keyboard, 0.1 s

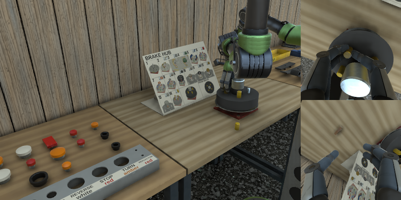R 472 416 1423, 0 100 0, -2 0 -100, 59, tips 0 -39 145, 12 38 146, -12 37 146. L 343 510 1177, -12 99 -11, 63 16 76, 4, tips 0 7 140, 12 -13 146, -12 -14 146. Base. Camera 618, -2 43 90, 100 5 0

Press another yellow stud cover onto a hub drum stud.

L> r2 x4
